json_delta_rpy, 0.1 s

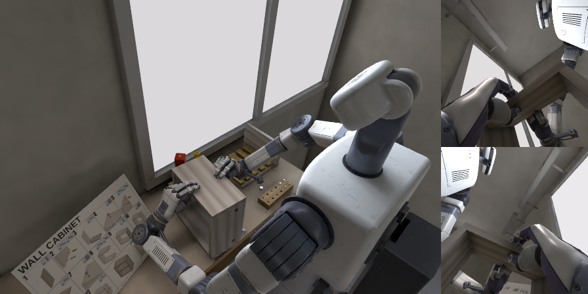R 472 2 248, -18 98 3, 1 -2 100, 10, tips 17 39 123, 26 64 127, 7 64 127, -10 43 56, -22 42 50. L 486 104 248, -3 -100 -3, 0 3 -100, 10, tips 16 -39 123, 25 -64 127, 8 -64 128, -10 -43 56, -22 -42 51. Base. Camera -71 545 1031, 54 -55 -64, -69 -73 4

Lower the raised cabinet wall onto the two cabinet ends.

{"right": {"position": {"x": 2.4, "y": 1.8, "z": -0.1}, "rotation": {"roll": 0.0, "pitch": 0.0, "yaw": 1.2}, "grip": 0.00}, "left": {"position": {"x": 0.8, "y": 2.2, "z": 0.1}, "rotation": {"roll": 0.1, "pitch": 0.1, "yaw": 1.1}, "grip": 0.00}}
